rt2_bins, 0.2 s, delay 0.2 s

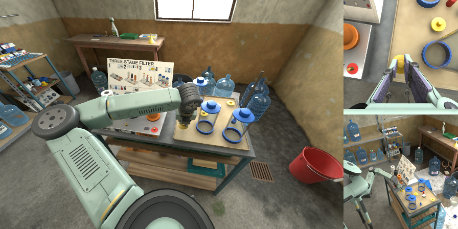R 648 -123 86, 38 -6 -92, -16 -99 0, 16. Camera 237 -10 557, 70 -9 -70, -12 -99 0

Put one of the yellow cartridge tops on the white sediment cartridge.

0 131 153 154 128 128 137 232
